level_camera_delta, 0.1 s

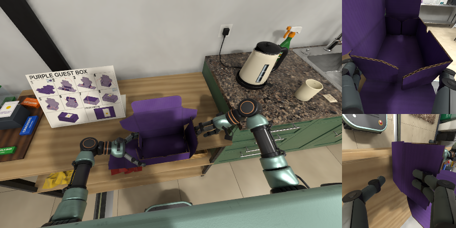R 143 609 326, -66 75 -5, -74 -65 -17, 55, tips 0 -37 146, 12 36 147, -12 35 147. L -141 687 289, 91 37 16, 17 0 -99, 126, tips 0 83 140, 12 -80 142, -12 -81 143. Base. Head -7 54. Camera 1532, 0 81 59, 100 0 0

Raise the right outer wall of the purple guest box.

R474508499495501487501t500500500i500500500m500502500 L499502500500500500500t500486506i500513505m500513505 B500500500
